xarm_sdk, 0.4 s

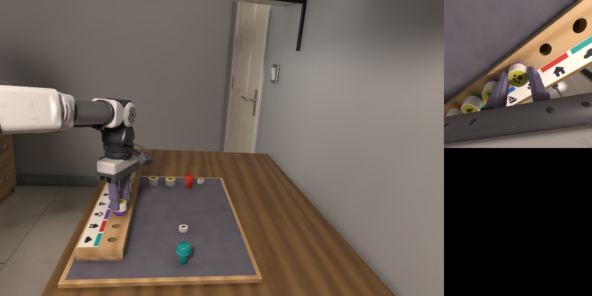R 587 -62 75, 2 0 -100, -64 -77 -1, 32. Base. Camera 478 -851 459, 41 87 -28, 91 -41 9
arm.set_servo_cartesian([587.2, -61.6, 75.2, -179.5, -0.8, -40.0])
arm.set_gripper_position(246)
base.move(0.0, 0.0, 0.0)

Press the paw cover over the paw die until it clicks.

arm.set_servo_cartesian([587.1, -61.4, 65.8, -179.7, -0.6, -40.0])
arm.set_gripper_position(2)
base.move(-0.1, 0.0, 0.0)
